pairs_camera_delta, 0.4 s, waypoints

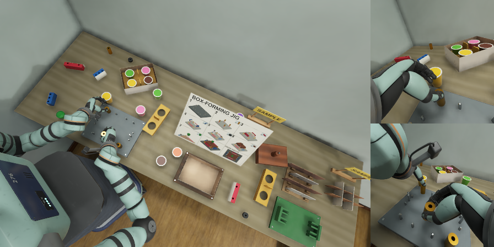R -374 49 847, -64 -1 77, 39 -86 32, 14, tips 13 24 104, 18 50 105, 4 52 105. L -403 -90 918, 39 4 92, 36 91 -19, 31, tips 12 -18 105, 18 -61 105, 4 -61 105. Base. Camera 964, 11 -30 -95

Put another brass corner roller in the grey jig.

R: position x=-72 y=-14 z=+15 rotation rx=+1.2 ry=-3.6 rz=-11.4 grip=-14 thumb thumb_x=+1 thumb_y=+15 thumb_z=-5 index index_x=-1 index_y=-9 index_z=-4 middle middle_x=+0 middle_y=-6 middle_z=-2 | L: position x=-7 y=-86 z=-5 rotation rx=-0.1 ry=-0.4 rz=+0.4 grip=+1 thumb thumb_x=+0 thumb_y=+0 thumb_z=+0 index index_x=+0 index_y=-1 index_z=+0 middle middle_x=+0 middle_y=+1 middle_z=+0 | base forward=+0 left=+0 turn_left=+0.0
